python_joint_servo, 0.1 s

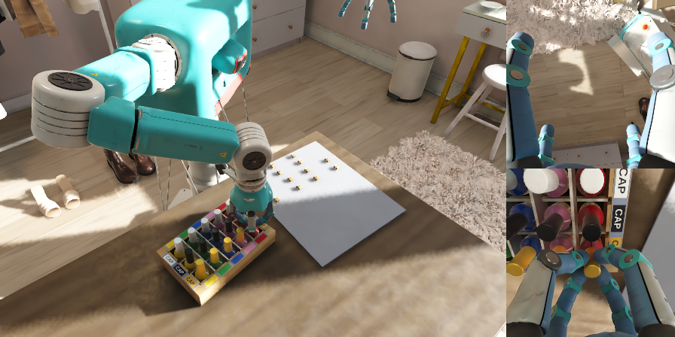R joints 93 103 -104 121 99 -68 12, 347 -449 76, -1 3 -100, 94 33 0, 10, tips 0 -11 122, 13 0 123, 0 13 122, -11 0 123. L joints 114 57 -83 87 -63 98 -35, 476 194 302, 0 0 -100, 0 -100 0, 126, tips 0 73 123, 73 0 123, 0 -73 123, -73 0 123. Torso joints 375. Base. Camera 518 -907 692, -25 69 -68, 94 33 -1
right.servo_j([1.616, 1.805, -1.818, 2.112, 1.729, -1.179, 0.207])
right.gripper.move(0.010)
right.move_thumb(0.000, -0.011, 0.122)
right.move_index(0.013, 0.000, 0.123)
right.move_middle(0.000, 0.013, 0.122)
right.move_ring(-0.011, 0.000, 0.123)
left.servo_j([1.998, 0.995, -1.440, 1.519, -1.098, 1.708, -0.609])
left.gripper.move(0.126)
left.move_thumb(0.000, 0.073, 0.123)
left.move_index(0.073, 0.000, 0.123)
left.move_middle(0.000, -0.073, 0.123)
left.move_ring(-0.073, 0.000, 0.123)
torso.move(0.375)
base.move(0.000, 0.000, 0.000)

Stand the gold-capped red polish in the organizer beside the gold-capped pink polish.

right.servo_j([1.606, 1.801, -1.822, 2.111, 1.721, -1.166, 0.209])
right.gripper.move(0.000)
right.move_thumb(0.000, 0.002, 0.114)
right.move_index(-0.010, 0.000, 0.108)
right.move_middle(0.001, -0.008, 0.109)
right.move_ring(0.009, 0.000, 0.110)
